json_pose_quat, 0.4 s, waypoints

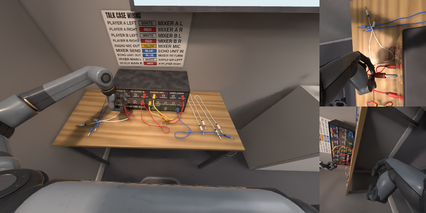R 87 -146 736, 21 96 20, 87 -9 -49, 13, tips 17 26 108, 26 67 109, 6 44 75, -13 41 67. L 510 218 949, 29 -59 -75, 51 -57 64, 0, tips 16 -37 108, 24 -51 110, 6 -44 70, -13 -41 62. Base. Head 2 52. Camera 125 3 1440, 61 2 -79, 3 -100 0
{"right": {"position": [0.087, -0.146, 0.736], "rotation": [0.622, -0.580, -0.257, -0.458], "gripper": 0.013, "thumb": [0.017, 0.026, 0.108], "index": [0.026, 0.067, 0.109], "middle": [0.006, 0.044, 0.075], "ring": [-0.013, 0.041, 0.067]}, "left": {"position": [0.510, 0.218, 0.949], "rotation": [0.348, 0.885, 0.305, 0.045], "gripper": 0.000, "thumb": [0.016, -0.037, 0.108], "index": [0.024, -0.051, 0.110], "middle": [0.006, -0.044, 0.070], "ring": [-0.013, -0.041, 0.062]}, "base": [0.000, 0.000, 0.000], "head": [0.034, 0.909]}

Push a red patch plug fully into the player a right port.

{"right": {"thumb": [0.018, 0.025, 0.108], "index": [0.025, 0.066, 0.109], "ring": [-0.013, 0.041, 0.066]}, "left": {"position": [0.512, 0.218, 0.952], "gripper": 0.001, "thumb": [0.018, -0.042, 0.105], "index": [0.023, -0.046, 0.106], "middle": [0.006, -0.044, 0.069]}, "head": [0.032, 0.909]}
